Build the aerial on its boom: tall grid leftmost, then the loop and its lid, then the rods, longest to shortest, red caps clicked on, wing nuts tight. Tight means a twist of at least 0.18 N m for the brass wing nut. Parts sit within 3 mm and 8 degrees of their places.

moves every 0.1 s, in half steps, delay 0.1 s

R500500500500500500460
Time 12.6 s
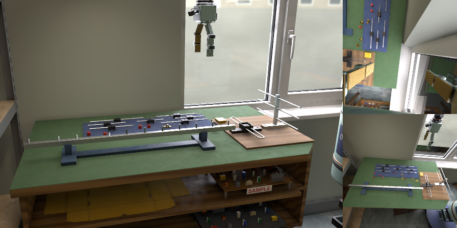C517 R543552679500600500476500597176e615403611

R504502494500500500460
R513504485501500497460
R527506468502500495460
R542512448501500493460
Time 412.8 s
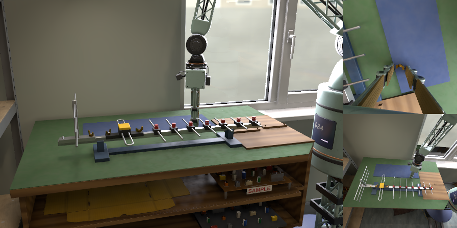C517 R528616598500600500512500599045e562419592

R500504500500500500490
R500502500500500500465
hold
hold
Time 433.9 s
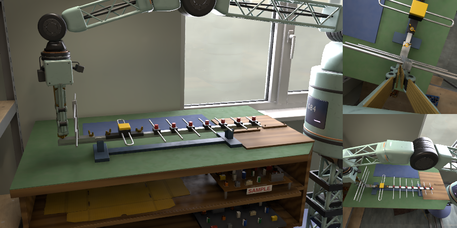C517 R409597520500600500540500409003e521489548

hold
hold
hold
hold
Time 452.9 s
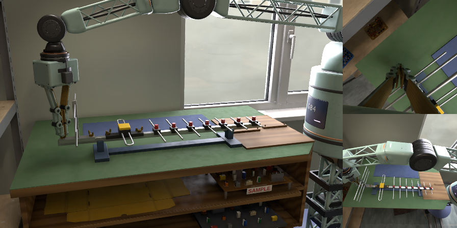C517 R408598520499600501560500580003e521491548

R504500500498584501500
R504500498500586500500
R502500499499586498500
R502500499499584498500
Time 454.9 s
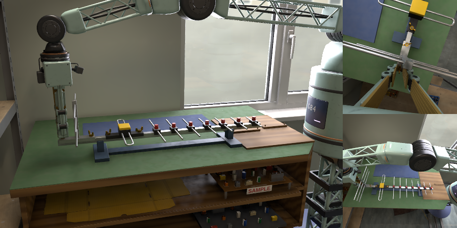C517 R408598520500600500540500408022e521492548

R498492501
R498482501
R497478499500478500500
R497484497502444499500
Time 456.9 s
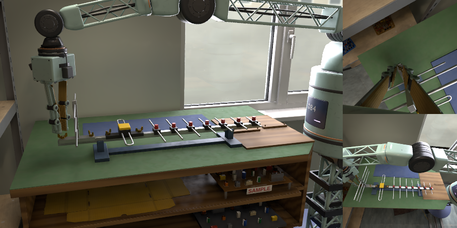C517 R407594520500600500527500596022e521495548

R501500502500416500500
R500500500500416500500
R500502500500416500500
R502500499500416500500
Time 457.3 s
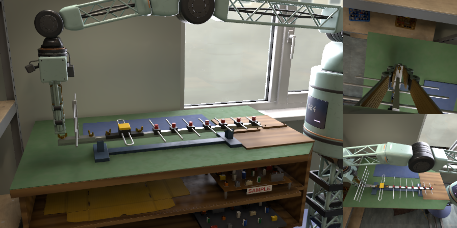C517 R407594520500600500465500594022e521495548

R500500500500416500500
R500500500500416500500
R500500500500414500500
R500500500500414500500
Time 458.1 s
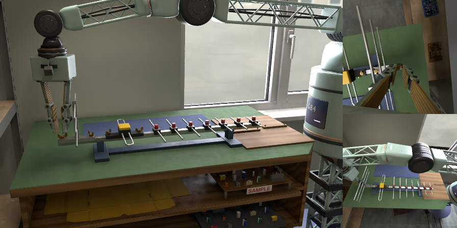C517 R407594520500600500400500496022e520497548

R500502500500416500500
R499496498500416500500
R497504499500416500500
R502500499500416500500
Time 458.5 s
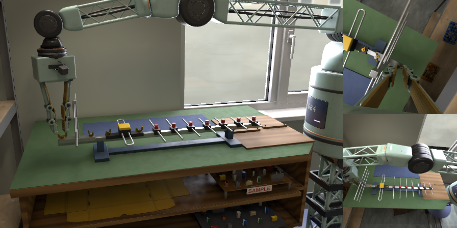C517 R406595520500600500421500439022e520497548

R503498501500414500500
R503502503500414500500
R505500502500416500500
R507498501500416500500
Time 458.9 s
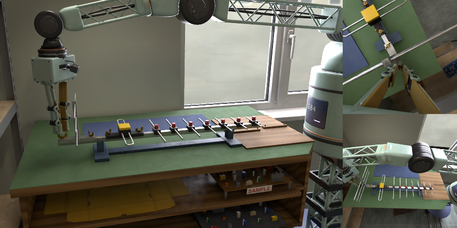C517 R407594520500600500473500404022e521496548

R504506500500438500500
R503510501500470500500
R501512502
R500518500
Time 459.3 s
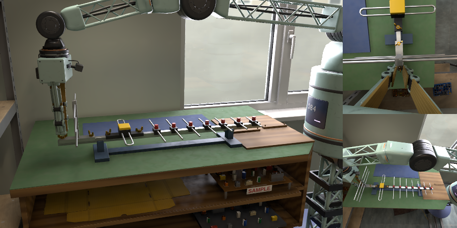C517 R408595520500600500509500400022e521492548

R500510500
hold
hold
hold
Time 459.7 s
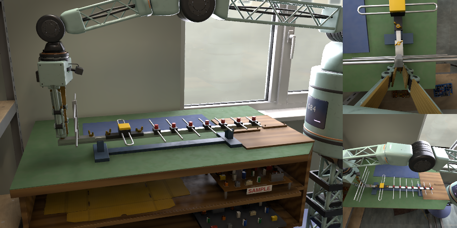C517 R408598520500600500509500400022e521494548

R500500500500500500478
hold
hold
hold
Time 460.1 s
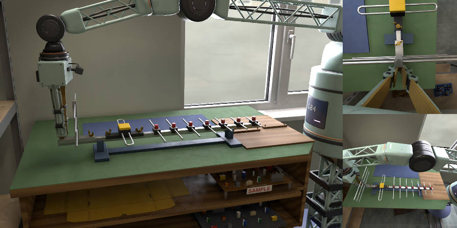C517 R408598520500600500509500400009e521493548

hold
hold
hold
R500500500500522500500
R500500500500556500500
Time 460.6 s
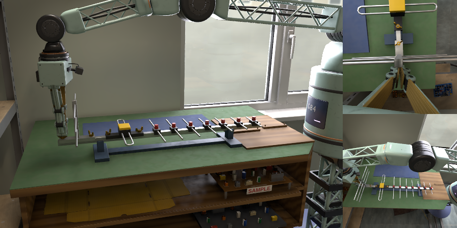C517 R408598520500600500509500400003e521494548

R500500500500578500500
R500502500500584500500
R501502502500584500500
R501500502500586500500
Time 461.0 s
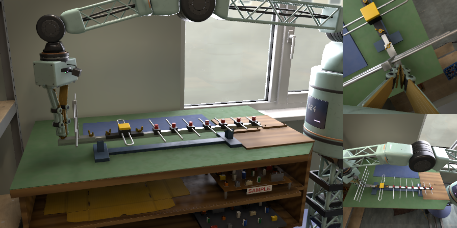C517 R408598520500600500460500408003e521494548

R501502502500586500500
R501502502502584499500
R501502502502584499500
R501500502502584499500
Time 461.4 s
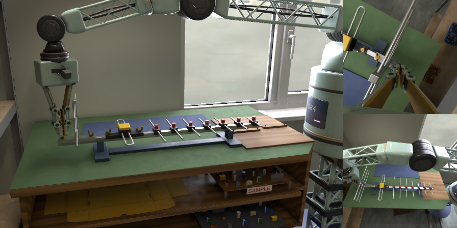C517 R408598520500600500414500449003e521493548

R501500502500584500500
R501502502500584500500
R501502502500586500500
R501500502500586500500
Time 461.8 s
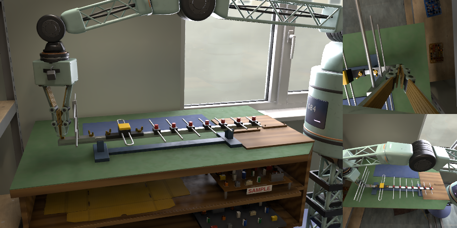C517 R408598520500600500400500509003e521493548

R501500502500584500500
R503502501500584500500
R503502501499584498500
R503500503499586498500
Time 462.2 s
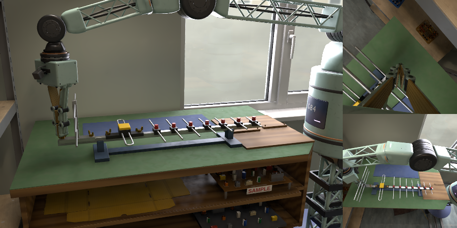C517 R408598520499600500420500560003e521491548

R503500503500586500500
R503502501502584499500
R503502501500584500500
R503500501499584498500
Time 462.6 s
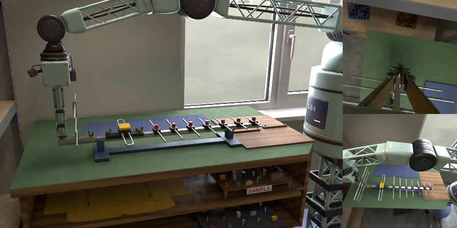C517 R408598520499600500478500598003e521492548

R503502501499584498500
R503502501500584500500
R503502501500586500500
R503500501500586500500
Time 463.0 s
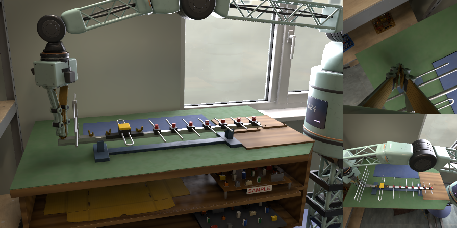C517 R408598520499600500539500592003e521492548

R503500501500584500500
R502502499500584500500
R502502499500584500500
R502500499499584498500
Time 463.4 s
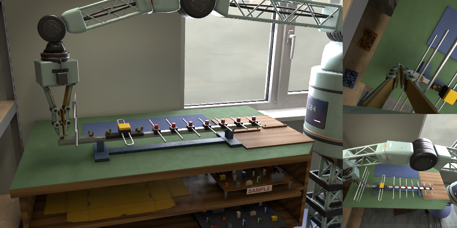C517 R408598520499600500586501551003e521491548

R502500499500584500500
R502502499500586500500
R502502499500586500500
R502500499499584498500
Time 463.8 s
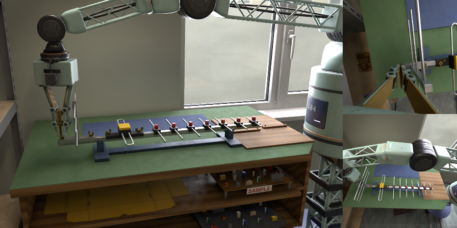C517 R408598520499600501600501491003e521492548

R500500500500584500500
R500502500500584500500
R500502500500584500500
R500500500498584501500
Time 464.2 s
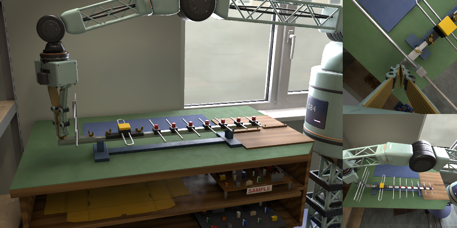C517 R408598520500600501576501434003e521493548

R500500500500564500500
R500500500500530500500
hold
hold
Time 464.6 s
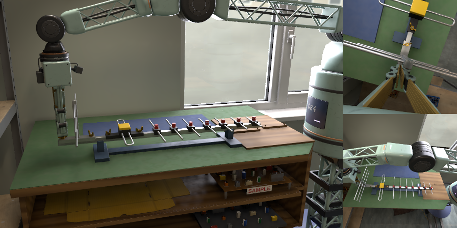C517 R408598520500600500540500408003e521494548

R500500500500500500516
hold
hold
hold
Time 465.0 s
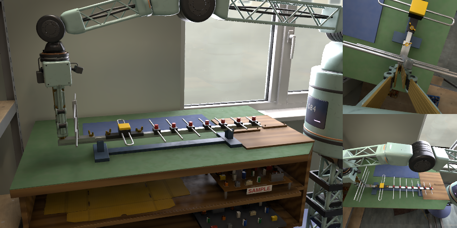C517 R408598520500600500540500408019e521494548

R500498500
R500488500
R500480500500492500500
R497480499500462500500
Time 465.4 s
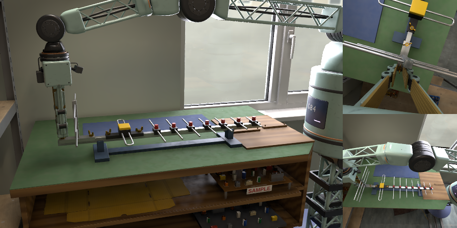C517 R408597520500600500540500408022e521493548

R495490498500432500500
R493498499500420500500
R495500498500418500500
R497502499500418500500
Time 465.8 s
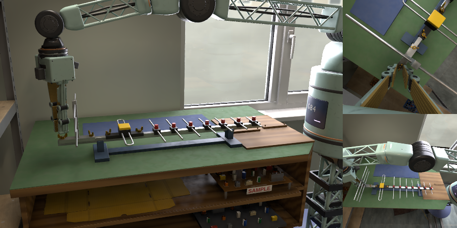C517 R407594520500600500573500432022e521495548

R497502499500416500500
R500500500500416500500
R500500500500418500500
R500500500500418500500
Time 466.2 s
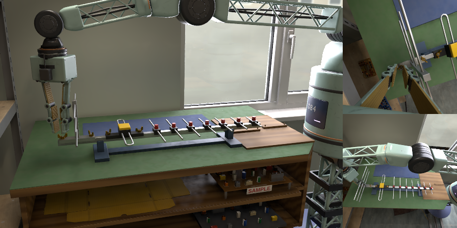C517 R407595520500600500599500487022e521496548

R500500500500418500500
R500502500500418500500
R500500500500418500500
R500500500500416500500
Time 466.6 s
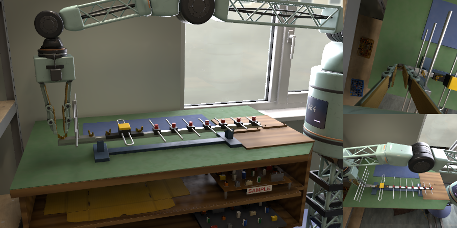C517 R407595520500600500592500539022e521495548

R500502500500416500500
R503500501500418500500
R503498501500418500500
R505500502500418500500
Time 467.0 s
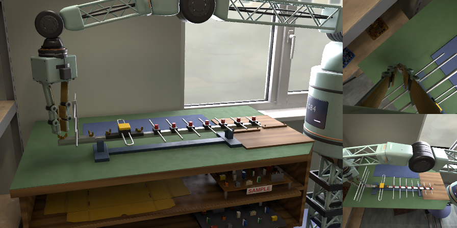C517 R407595520500600500546500589022e521494548

R507500501500418500500
R505500502500428500500
R503506501500458500500
R500514500
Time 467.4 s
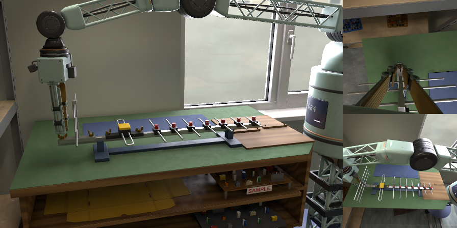C517 R408595520500600500490500599022e521490548

R500518500
R500514500
R500506500500500500500
hold
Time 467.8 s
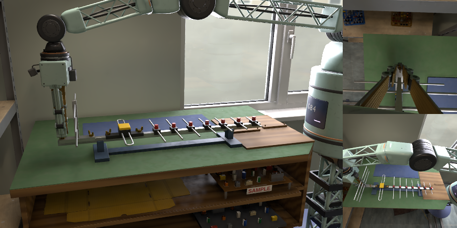C517 R408598520500600500484500599022e521492549

hold
hold
R500500500500500500478
hold
hold
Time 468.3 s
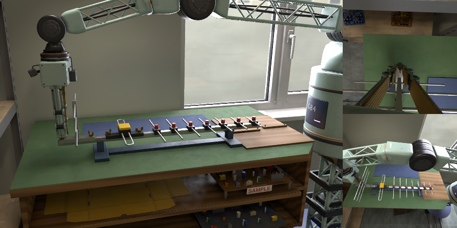C517 R408598520500600500484500599020e521492548

hold
hold
hold
R500498500500510500500
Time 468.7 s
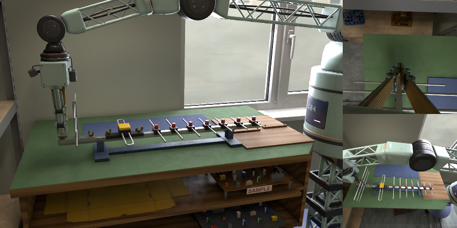C517 R408598520500600500484500599003e521492548

R500498500500540500500
R500500500500566500500
R500500500500578500500
R500500500500580500500
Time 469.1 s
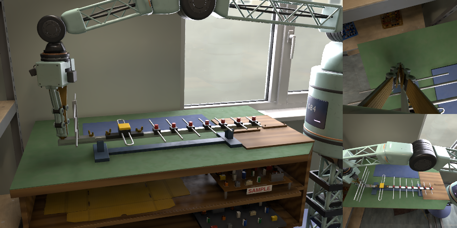C517 R408598520500600500510500599003e521492548

R500500500500580500500
R501500502500580500500
R501500502500580500500
R501500502500580500500
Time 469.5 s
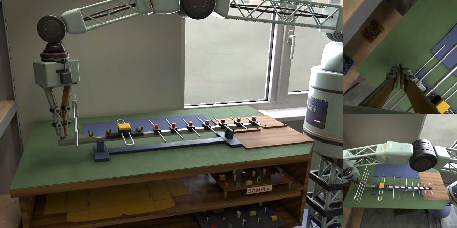C517 R408598520500600500569500572003e521492548

R501500502500580500500
R501500502500580500500
R501500502500580500500
R501500502500580500500
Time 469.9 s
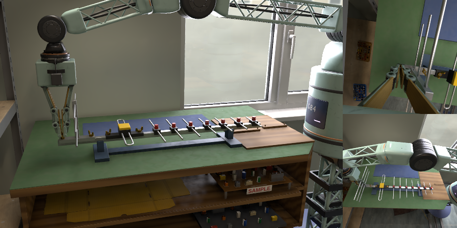C517 R408598520499600500596501528003e521491548

R501500502500580500500
R501500502499582498500
R502500504499582498500
R502500504500574500500
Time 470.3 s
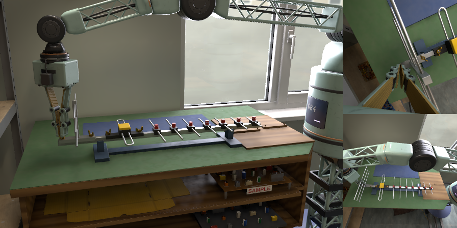C517 R408598520500600500593500464003e521492548

R503500503500546500500
hold
hold
R503500503500504500512
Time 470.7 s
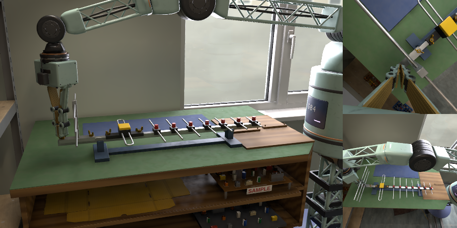C517 R408598520500600500582500442004e521492548

hold
hold
hold
R500498500
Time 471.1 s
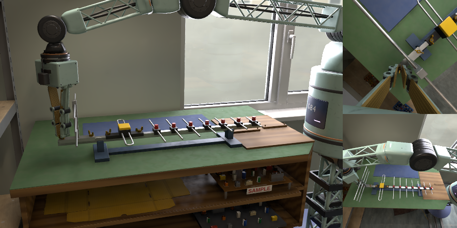C517 R408598520499600500581500442018e521491548

hold
hold
R500492500
R500478500
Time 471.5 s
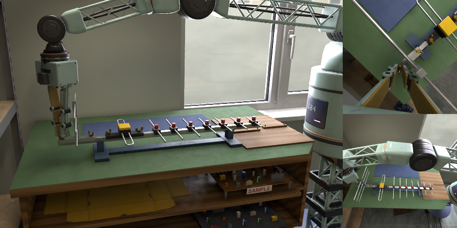C517 R408598520500600500581500441018e521492548

R500452500
R500426500
R500404500
R502390499
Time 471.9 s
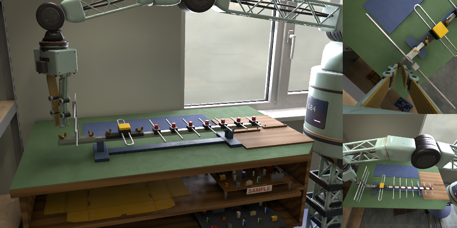C517 R408589520499600500581501441018e522486549

R504400500
R510418502
R515444504501496497500
R520462506501488497500
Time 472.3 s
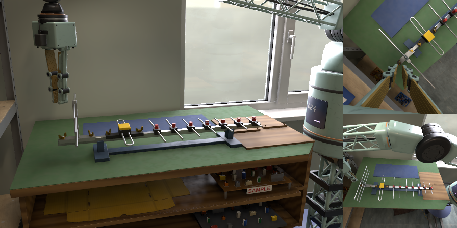C517 R409567520499600500581501441018e524475549

R528480507501474497500
R535484510502458499500
R548490513500444500500
R559498517500438500500
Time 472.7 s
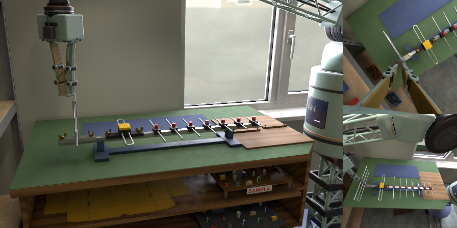C517 R415562522499600501592501462018e528461550

R559504519499440498500
R553506515501446497500
R551512514501450497500
R557516513501448497500
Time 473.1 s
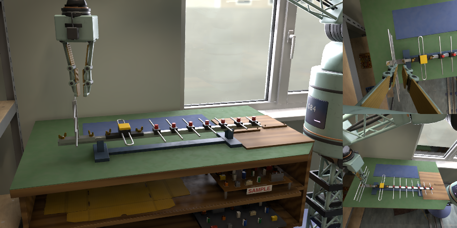C517 R427564525499600500600501503018e535441552

R560522516501446497500
R561528518501444497500
R559530517501450497500
R553528515501458497500
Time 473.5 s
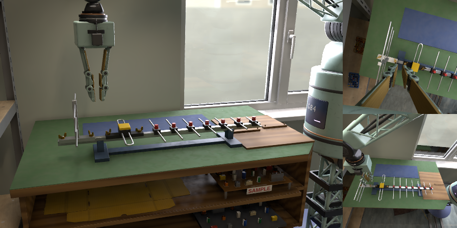C517 R440569529499600500591501542018e541430554

R545524512501462497500
R538520511501462497500
R541522512501454497500
R551526514501442497500
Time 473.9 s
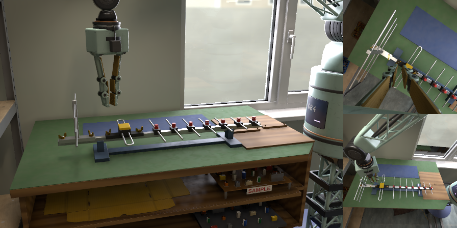C517 R449574531499600500574501567018e545424555

R560534516499436498500
R567534517499434498500
R568536519501432497500
R568538519501432497500
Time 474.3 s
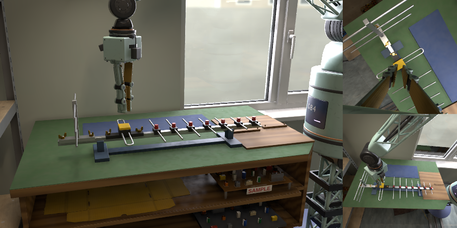C517 R461580534499600500541501591018e548418556

R566534518501438497500
R560528516501444497500
R550526512501452497500
R538524511501462497500
